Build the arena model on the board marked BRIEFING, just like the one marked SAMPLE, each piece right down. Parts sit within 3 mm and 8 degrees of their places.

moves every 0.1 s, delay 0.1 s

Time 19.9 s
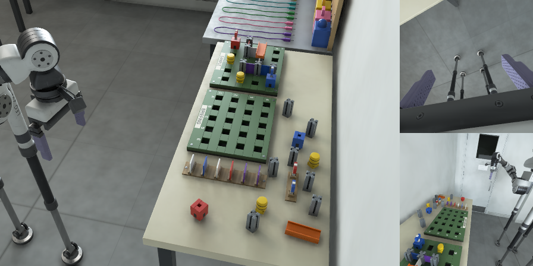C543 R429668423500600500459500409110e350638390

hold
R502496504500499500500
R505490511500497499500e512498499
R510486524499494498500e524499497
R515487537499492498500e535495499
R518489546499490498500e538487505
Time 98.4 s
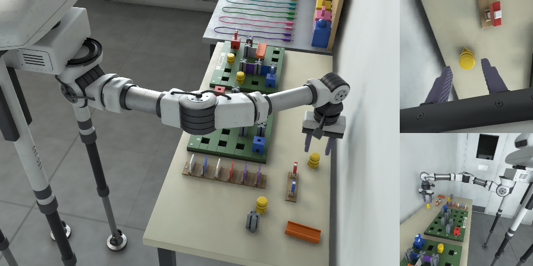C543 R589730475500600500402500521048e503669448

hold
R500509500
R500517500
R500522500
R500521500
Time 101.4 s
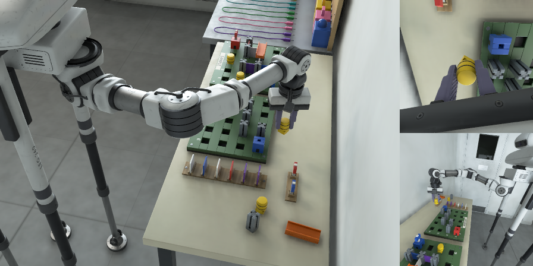C543 R561719493500600499400500492028e492658434

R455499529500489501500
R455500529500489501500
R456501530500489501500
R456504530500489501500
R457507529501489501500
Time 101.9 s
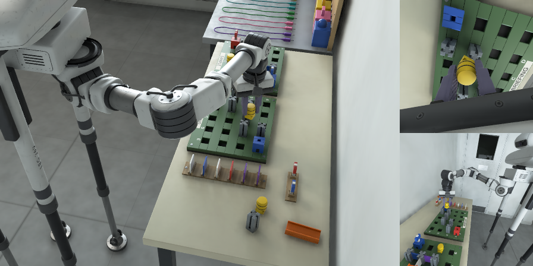C543 R537718509500600499404500471028e490655433

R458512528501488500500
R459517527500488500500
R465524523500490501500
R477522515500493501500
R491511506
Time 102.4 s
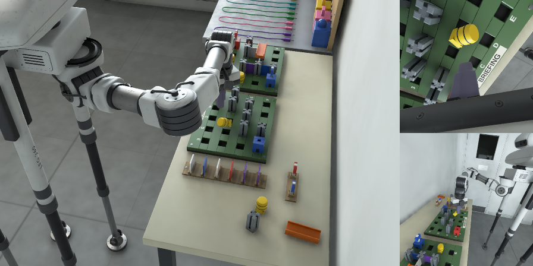C543 R516727522500600499412499453000e494658436

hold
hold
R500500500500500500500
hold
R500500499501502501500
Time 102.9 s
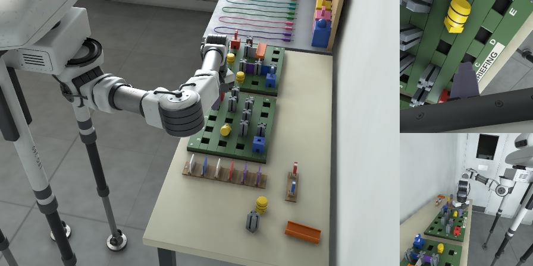C543 R515729523500600499413499451000e494659436

R501500495505506502500
R503500492509510504500
R504499489511512505500
R504499488512512505540
R505499487512512504540
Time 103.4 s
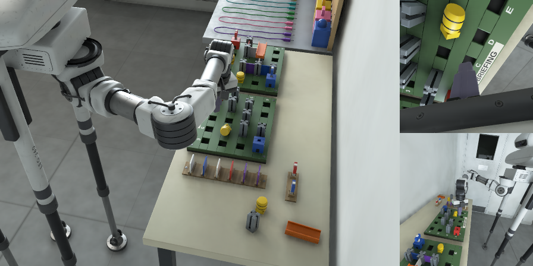C543 R516728519494599513406499465000e486665426

R505499486512513503540
R506498486512513502540
R506498487512513502539
R506499487512513502500
R506499487513513501500
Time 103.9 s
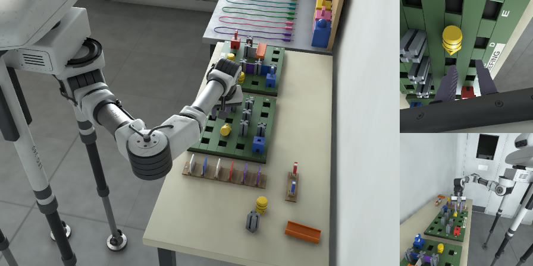C543 R519728512495593537401500489045e472675413

R506498489513512500500
R505498490512512500500
R505498492512512499500
R505499494512512499500
R504499496511512499500
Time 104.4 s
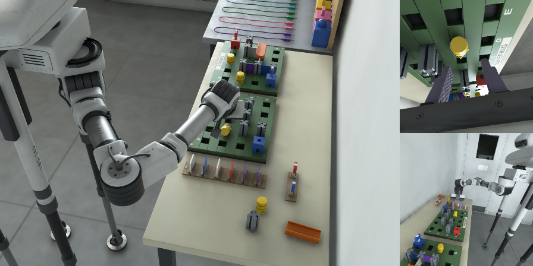C543 R522726507507582557401500512048e456687406

R503500497509510498500
R502501499507507498500
R501502500504505499500
hold
hold
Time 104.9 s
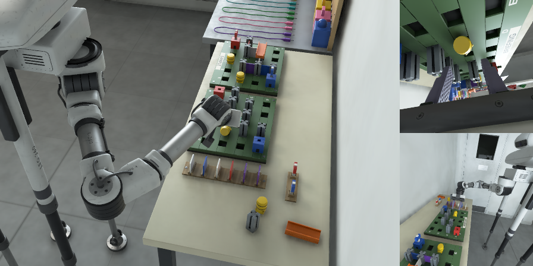C543 R523727506518573566404499526048e449693404

hold
R500503502500498500500
R500505503499497501500
R500506504498497502500
R500508503498497502500
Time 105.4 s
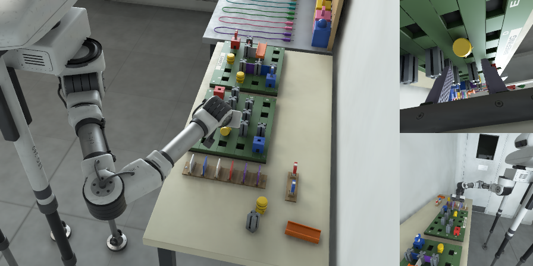C543 R523729507514574565403498523048e451693405

R500519502
R500528501
R500523500
R500512500
R500505499499500500500
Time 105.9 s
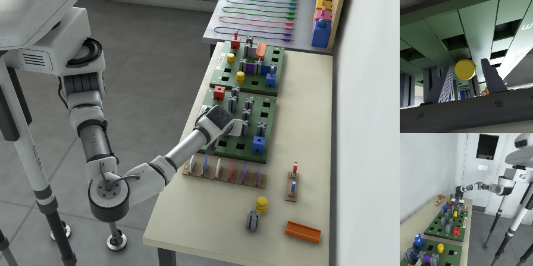C543 R523738508513575565402498522048e452697406

R500503500
hold
hold
R500502500500500501460
R500502500500500501460
R500502500500500501460
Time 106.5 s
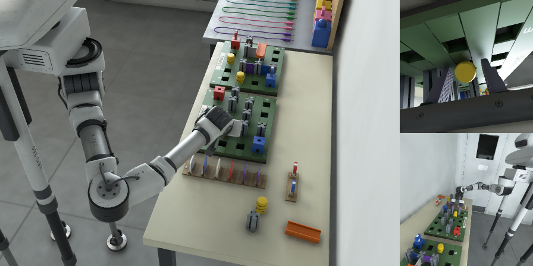C543 R523739508513575565402498521046e452697406

R499502500500500501461
R498502501
hold
hold
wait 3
R498492501
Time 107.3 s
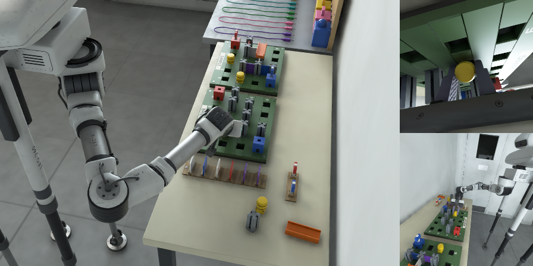C543 R524739508514575565402499522028e451698406

R498482501
R499479501499499501500
R499483500498498501500
R499491500494495501500
R498498501490492501500
